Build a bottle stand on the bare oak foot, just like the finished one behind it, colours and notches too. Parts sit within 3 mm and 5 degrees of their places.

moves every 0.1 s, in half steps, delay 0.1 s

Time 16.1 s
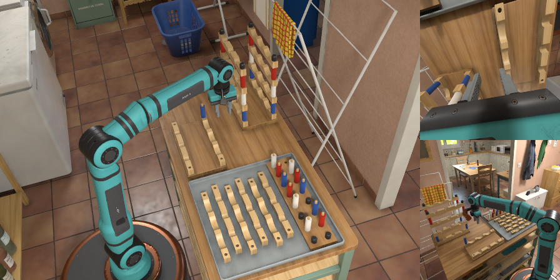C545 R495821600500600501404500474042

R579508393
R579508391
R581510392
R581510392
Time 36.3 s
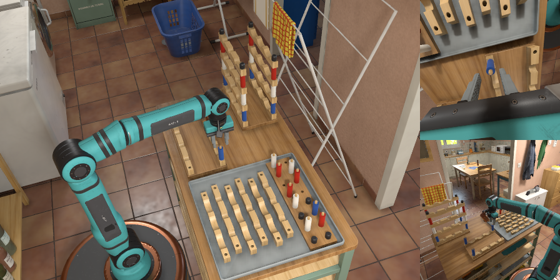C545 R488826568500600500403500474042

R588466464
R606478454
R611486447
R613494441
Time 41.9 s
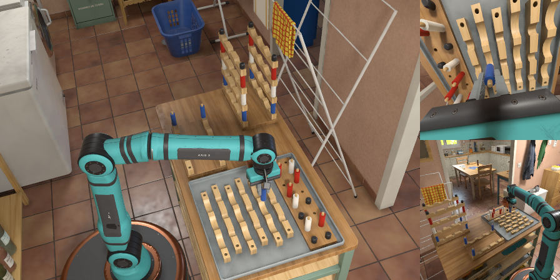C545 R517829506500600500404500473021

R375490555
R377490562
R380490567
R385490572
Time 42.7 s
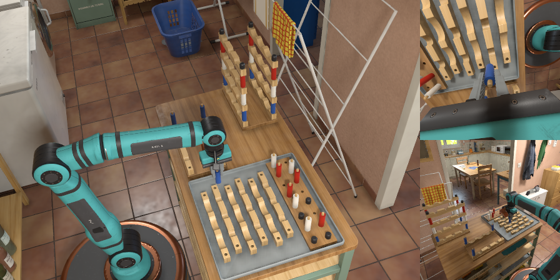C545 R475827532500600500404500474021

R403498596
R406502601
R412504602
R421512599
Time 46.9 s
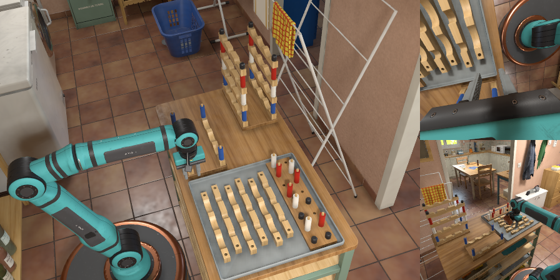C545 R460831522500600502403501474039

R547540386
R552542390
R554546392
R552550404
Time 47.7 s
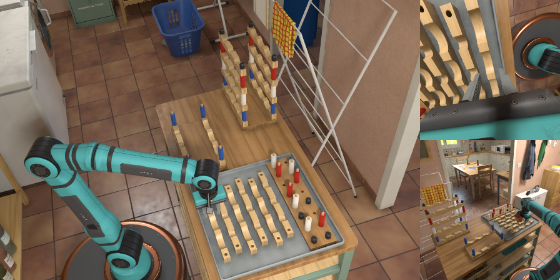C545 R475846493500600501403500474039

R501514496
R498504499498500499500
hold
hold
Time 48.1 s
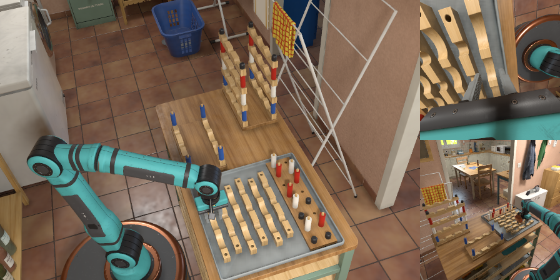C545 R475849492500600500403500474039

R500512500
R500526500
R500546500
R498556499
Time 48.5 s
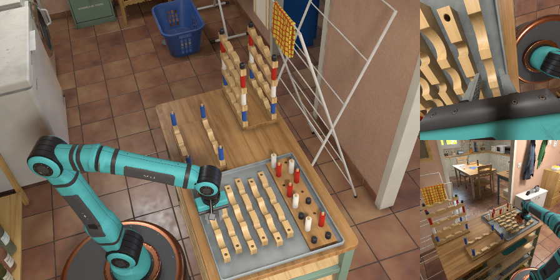C545 R476853491500600500403500474039

R498554499
R498542499
R498524501
hold
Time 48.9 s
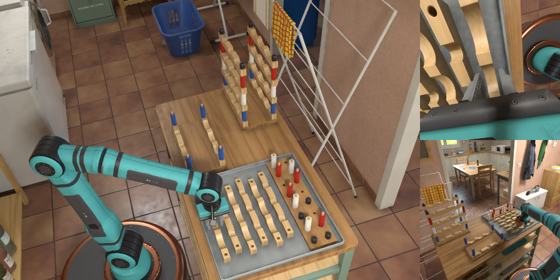C545 R476861491500600500403500474039

hold
R498498499500500500461
hold
hold
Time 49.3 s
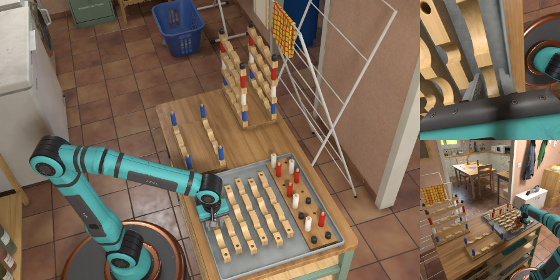C545 R475861492500600500403500474024

hold
R500494500
R500480500
R499462502
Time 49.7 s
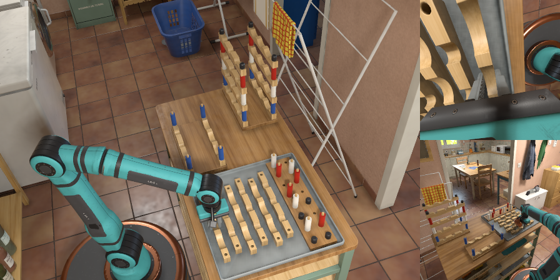C545 R476860491500600500403500474024

R497442512
R497430528
R498430555
R498434584
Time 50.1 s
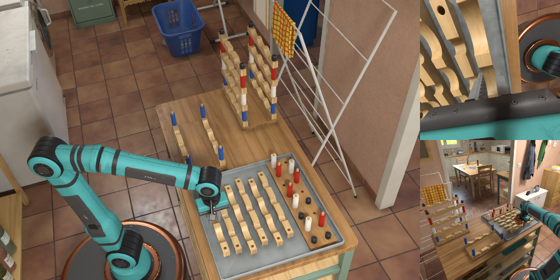C545 R476850496500600500403500474024

R499442605500498500500
R499448620
R500452624
R498456628
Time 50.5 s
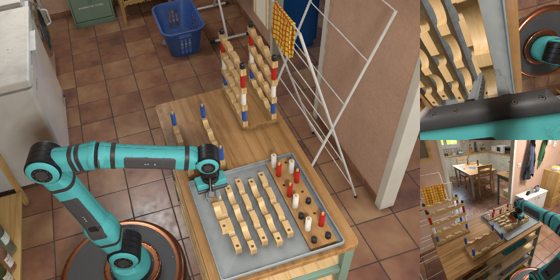C545 R476841515500600499404500474024

R498458628
R498462630
R500462631
R500464631
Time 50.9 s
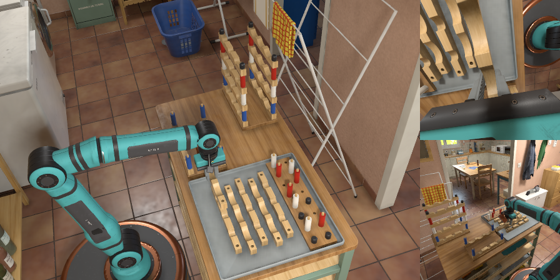C545 R476834537500600499404500474024

R500464631
R498466630
R498468630
R500468631
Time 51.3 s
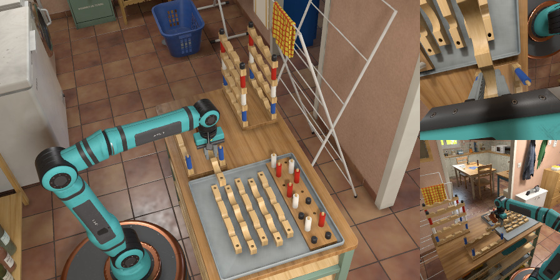C545 R476828562500600499404500474024

R500470631
R499472632
R499478632
R500482631
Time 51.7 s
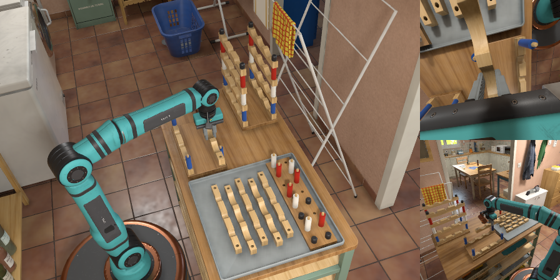C545 R476824582500600499404500474024

R500492620
R498500605
R498512574
R498520545
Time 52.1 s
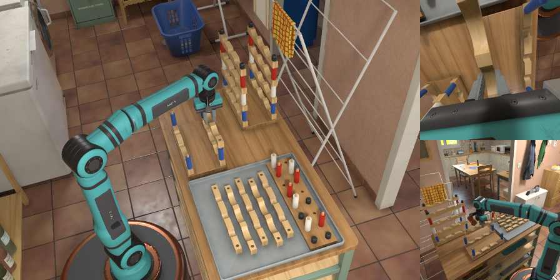C545 R476824601500600499404500474024

R499518520
hold
hold
hold
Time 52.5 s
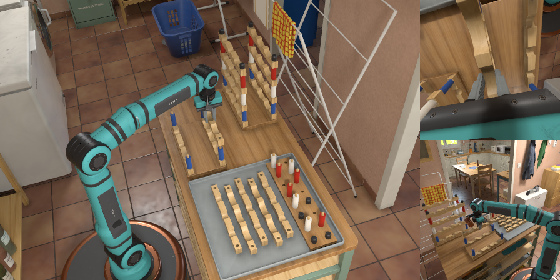C545 R476826603500600500404500474024

hold
hold
hold
R499498496
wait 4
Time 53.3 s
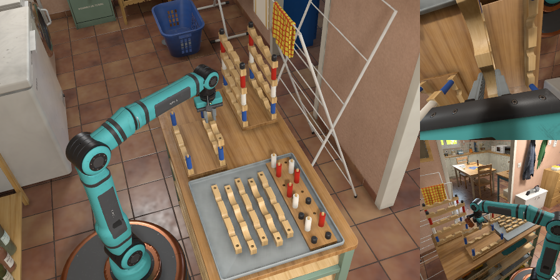C545 R477827603500600500404500474024

R496504499
R496512499
R496516499
R498516499
R498512499
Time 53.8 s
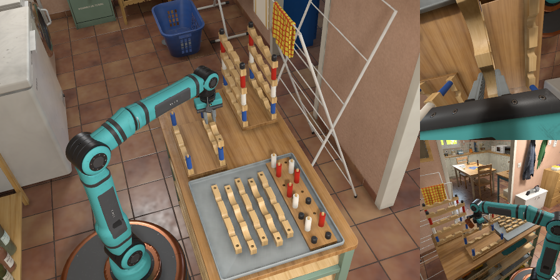C545 R476829603500600500404500474024

R498512499
R499512498
R499512498
R499510498
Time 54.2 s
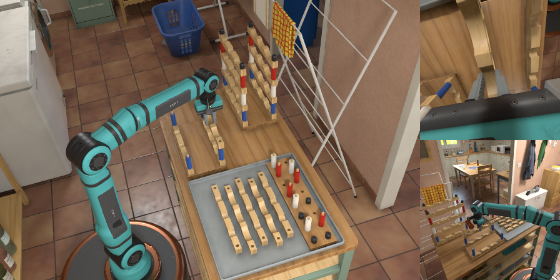C545 R476832603500600500404500474024

R499508498
hold
hold
R498500499
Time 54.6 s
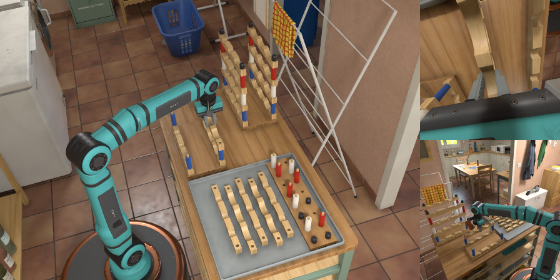C545 R476833603500600500404500474024

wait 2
R499500498500500500516
R499494498
R499478498
R497458497
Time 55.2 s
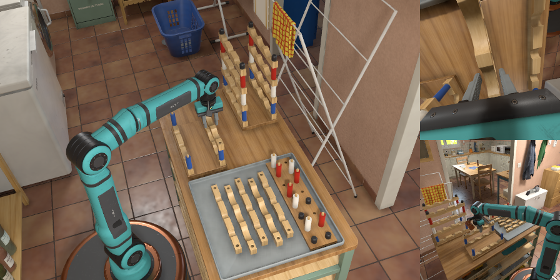C545 R476833603500600500404500474040

R497438495
R497428487
R501434465
R504450439
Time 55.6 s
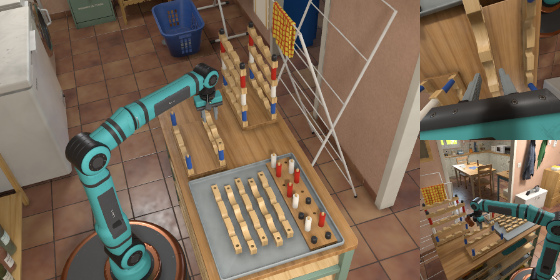C545 R477822601500600500404500474040

R506470408
R508486386
R510498374
R511508370
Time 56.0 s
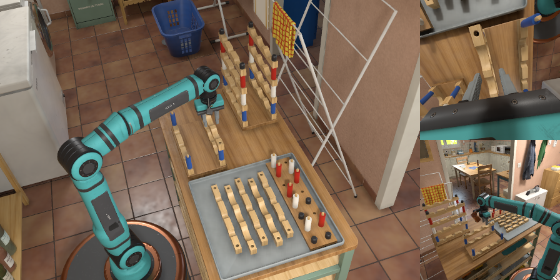C545 R478818584500600500404500474040

R511516370
R509522368
R509526370
R511530370
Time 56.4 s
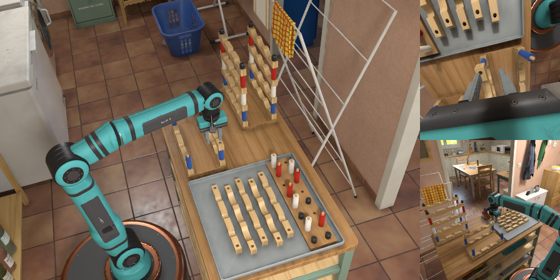C545 R480822561500600501404500474040

R510534372
R510536372
R510538372
R512540373
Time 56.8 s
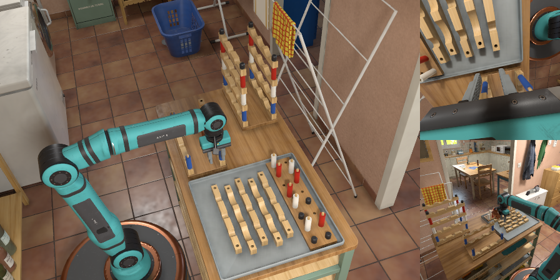C545 R482828540500600501404500474040

R512542375
R510542374
R509544376
R509546378
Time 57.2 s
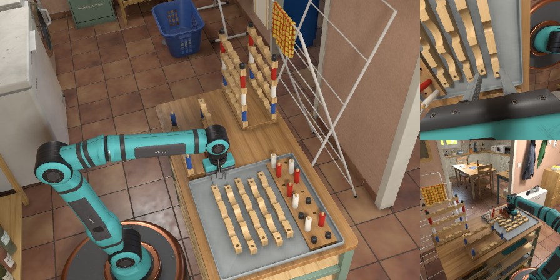C545 R484836518500600501404500474040

R510550389
R507552407
R505550435
R502544463
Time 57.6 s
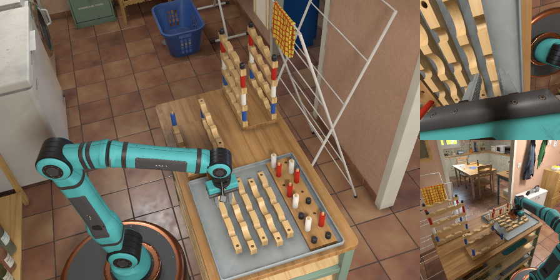C545 R486846501500600501404500474040

R502528486
R499514496
hold
hold
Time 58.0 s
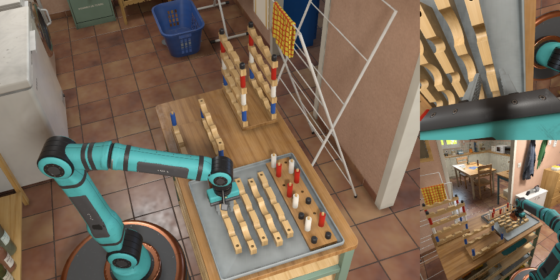C545 R486848499500600500404500474040

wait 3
R499498502
hold
hold
R498498501
hold
hold
R498512499
R498528499
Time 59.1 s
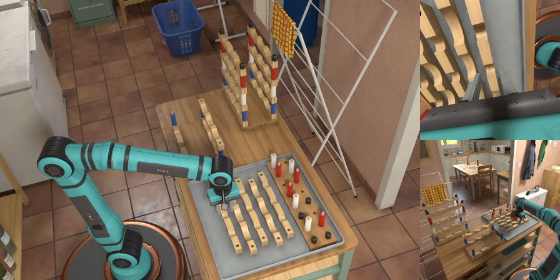C545 R486849500500600500404500474040

R498546499
R498556499
R498554499
R498542499
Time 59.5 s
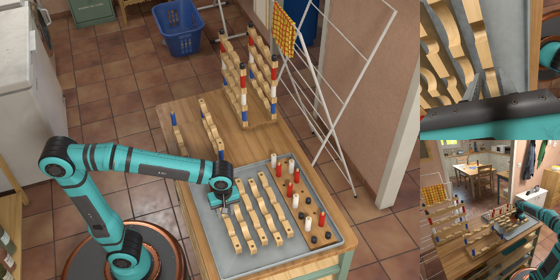C545 R486857500500600500404500474040

R498524499
hold
hold
R498498501502500499461
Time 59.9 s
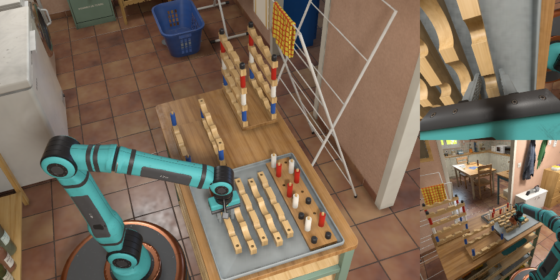C545 R486861500500600500404500474040

hold
hold
R498498499500500500500
R498496499
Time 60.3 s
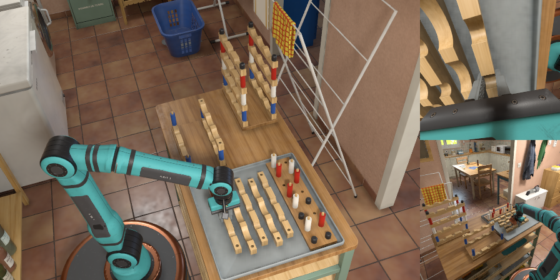C545 R486861500500600501404500474024

R498480499
R497460503
R492438512
R486426527
R475426555
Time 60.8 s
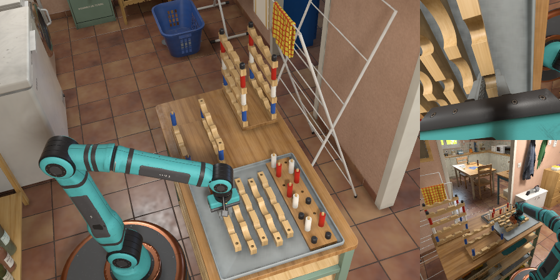C545 R486854501500600501404500474024

R461430581
R452436601
R447442610
R446446616
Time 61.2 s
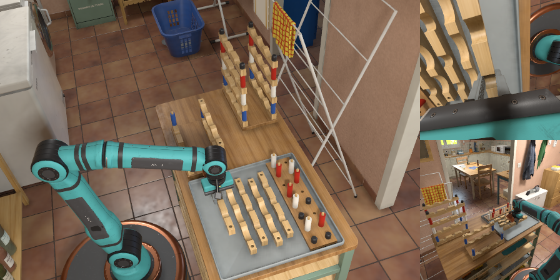C545 R479843514500600500404500474024

R443450617
R443454619
R443456619
R443458619
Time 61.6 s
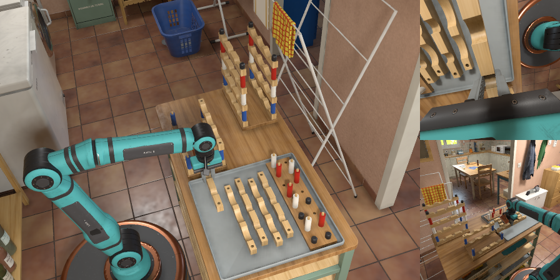C545 R470835535501600500403501474024

R443458619
R440460621
R442464623
R442468623
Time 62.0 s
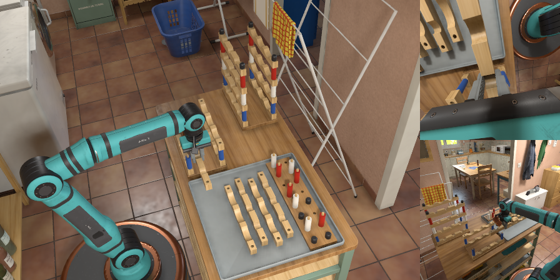C545 R461828555501600500404501474024

R442472623
R439476624
R441482625
R446492616
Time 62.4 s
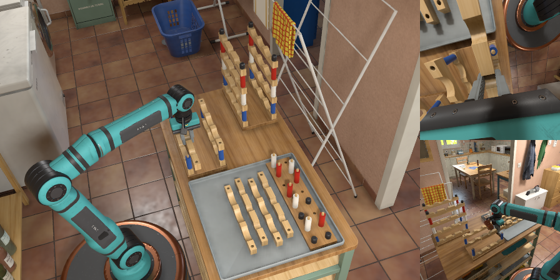C545 R451823576501600500404501474024

R452502601
R464514573
R477522546
R488518522
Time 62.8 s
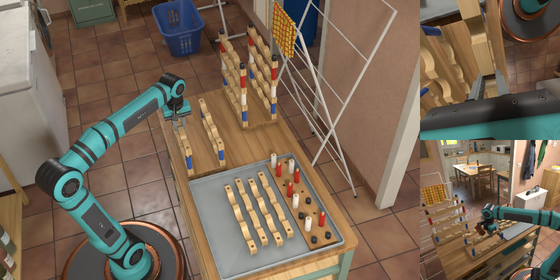C545 R443824592501600500404501474024

hold
hold
hold
R499506498
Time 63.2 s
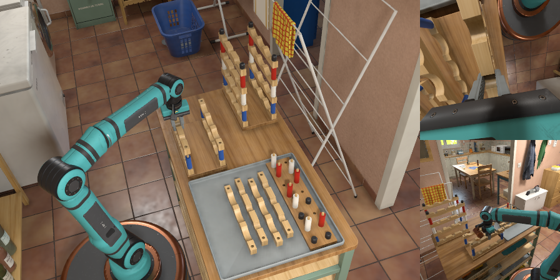C545 R442826594500600501404500474024

R499514498
R499520498
R499518498
R498516499
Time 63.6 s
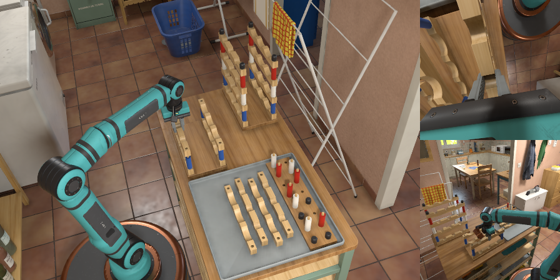C545 R443830594500600500404500474024

R498512499
R498512499
R498512499
R498512499
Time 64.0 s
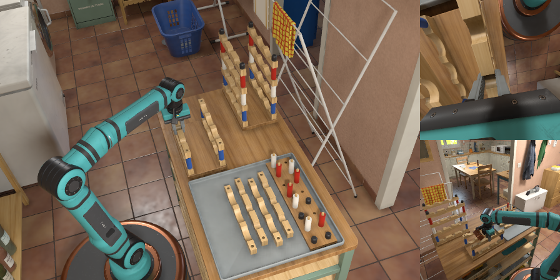C545 R443833594500600501404500474024

R498508499
R499504498
hold
hold
R498500499500500500515
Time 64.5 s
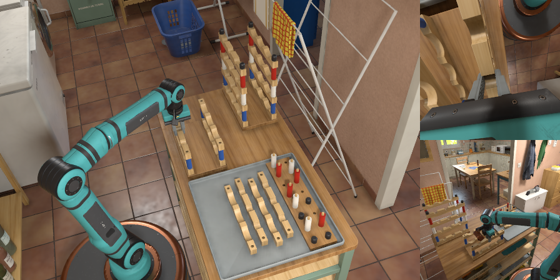C545 R443833594500600500404500474024

R498496499
R498480499
R498460499
R501438498
R507426496
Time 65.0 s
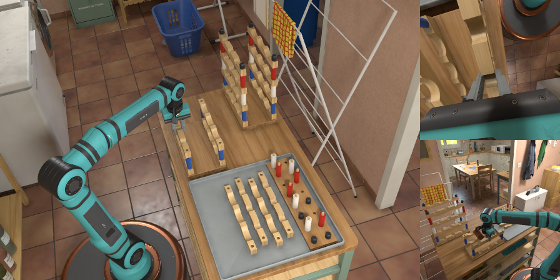C545 R443828594500600500404500474039

R528432489
R553446481
R581466470
R602478462
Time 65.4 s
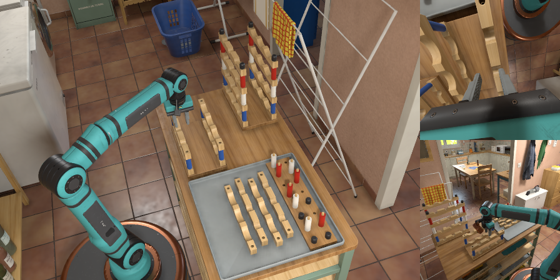C545 R451818592500600501404500474039

R615490459
R620498456498500499503
R622504457
R622510457
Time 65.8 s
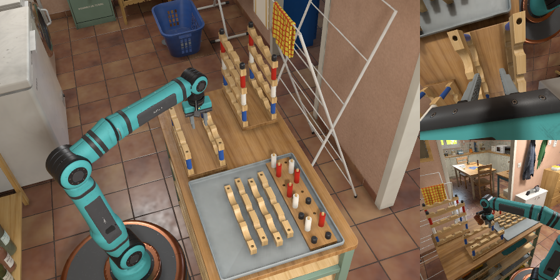C545 R474818584499600500404499474042

R622512457
R620514456
R620516456
R620518456
